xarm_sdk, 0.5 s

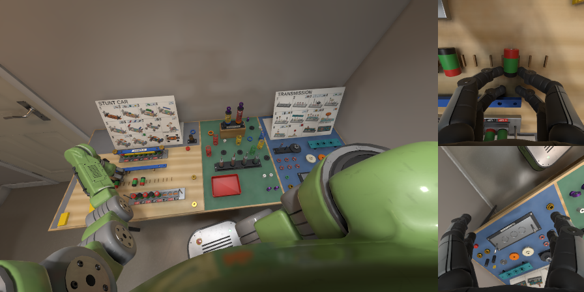R 112 -565 178, 0 0 -100, 68 73 0, 126, tips 18 -74 147, 18 74 147, -18 74 147, -18 -74 147. L 538 426 27, 0 0 -100, 20 98 0, 19, tips 18 16 147, 18 -19 147, -18 -16 146, -18 15 146. Base. Camera 100 -21 791, 52 -16 -84, -29 -96 0
right.set_servo_cartesian([111.8, -565.2, 178.1, -179.9, 0.0, 136.9])
right.set_gripper_position(850)
right.move_thumb(18.4, -73.8, 146.7)
right.move_index(18.4, 73.6, 146.7)
right.move_middle(-18.4, 73.6, 146.7)
right.move_ring(-18.4, -73.7, 146.7)
left.set_servo_cartesian([538.3, 426.2, 26.9, -179.9, -0.1, 168.6])
left.set_gripper_position(130)
left.move_thumb(18.4, 16.3, 147.0)
left.move_index(18.4, -19.0, 146.9)
left.move_middle(-18.4, -16.2, 146.4)
left.move_ring(-18.4, 15.3, 146.5)
base.move(0.0, 0.0, 0.0)

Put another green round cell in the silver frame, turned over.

right.set_servo_cartesian([111.9, -565.1, 178.1, -180.0, 0.0, 136.9])
left.set_servo_cartesian([532.1, 427.0, 43.0, -179.9, -0.1, 168.6])
left.set_gripper_position(31)
left.move_thumb(18.3, 14.3, 146.3)
left.move_index(18.4, -16.2, 146.3)
left.move_middle(-18.4, -16.5, 146.4)
left.move_ring(-18.4, 15.5, 146.5)
base.move(-0.1, 0.2, 0.0)
